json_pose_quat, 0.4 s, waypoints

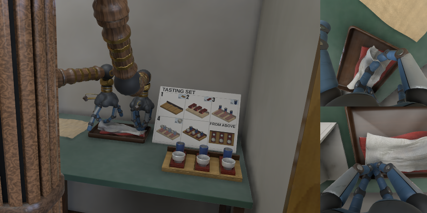R 753 -226 29, 0 0 -100, 71 70 0, 0, tips 0 -8 179, 11 0 180, 0 7 181, -11 0 180. L 695 -48 49, 0 0 -100, 30 95 0, 0, tips 0 28 169, 139 0 161, 0 10 161, -139 0 161. Base. Camera -776 -558 617, 95 14 -28, 17 -98 6
{"right": {"position": [0.753, -0.226, 0.029], "rotation": [0.001, -0.385, -0.923, -0.001], "gripper": 0.000, "thumb": [0.000, -0.008, 0.179], "index": [0.011, 0.000, 0.180], "middle": [0.000, 0.007, 0.181], "ring": [-0.011, 0.000, 0.180]}, "left": {"position": [0.695, -0.048, 0.049], "rotation": [0.002, 0.153, 0.988, -0.002], "gripper": 0.000, "thumb": [0.000, 0.028, 0.169], "index": [0.139, 0.000, 0.161], "middle": [0.000, 0.010, 0.161], "ring": [-0.139, 0.000, 0.161]}, "base": [0.000, 0.000, 0.000]}

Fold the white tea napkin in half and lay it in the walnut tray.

{"right": {"thumb": [0.000, 0.022, 0.158], "index": [-0.032, 0.000, 0.146], "middle": [0.000, -0.036, 0.147], "ring": [0.032, 0.000, 0.146]}, "left": {"position": [0.696, -0.047, 0.056], "rotation": [-0.002, 0.158, 0.988, 0.000], "thumb": [0.000, 0.026, 0.168]}}
